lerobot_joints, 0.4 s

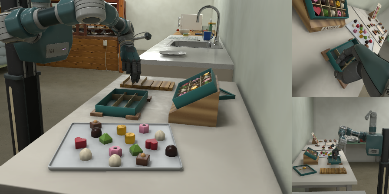R joints 105 -4 -104 102 -98 107 -31, 430 111 78, 2 -3 -100, 69 -72 3, 19, tips 15 30 124, 24 64 125, 7 64 125, -10 40 66, -21 39 59. Torso joints 637. Base. Camera 992 -927 352, -42 86 -29, 90 44 3
{"j1.pos": 105.1, "j2.pos": -3.9, "j3.pos": -103.7, "j4.pos": 102.4, "j5.pos": -97.7, "j6.pos": 106.6, "j7.pos": -31.0, "grip.pos": 20, "thumb_x.pos": 15.0, "thumb_y.pos": 29.8, "thumb_z.pos": 124.4, "index_x.pos": 23.8, "index_y.pos": 63.8, "index_z.pos": 125.3, "middle_x.pos": 6.7, "middle_y.pos": 64.3, "middle_z.pos": 125.4, "ring_x.pos": -9.7, "ring_y.pos": 40.0, "ring_z.pos": 65.8, "little_x.pos": -21.4, "little_y.pos": 39.1, "little_z.pos": 59.5, "t1.pos": 636.6, "forward.pos": 0.0, "left.pos": 0.0, "turn_left.pos": 0.0}

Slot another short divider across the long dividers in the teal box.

{"j1.pos": 100.8, "j2.pos": -7.5, "j3.pos": -98.3, "j4.pos": 102.3, "j5.pos": -108.2, "j6.pos": 106.7, "j7.pos": -44.7, "grip.pos": 20, "thumb_x.pos": 15.0, "thumb_y.pos": 29.7, "thumb_z.pos": 124.5, "index_x.pos": 23.8, "index_y.pos": 63.9, "index_z.pos": 125.2, "middle_x.pos": 6.7, "middle_y.pos": 64.3, "middle_z.pos": 125.3, "ring_x.pos": -9.7, "ring_y.pos": 40.0, "ring_z.pos": 65.9, "little_x.pos": -21.3, "little_y.pos": 39.2, "little_z.pos": 59.6, "t1.pos": 636.6, "forward.pos": 0.0, "left.pos": 0.0, "turn_left.pos": 0.0}
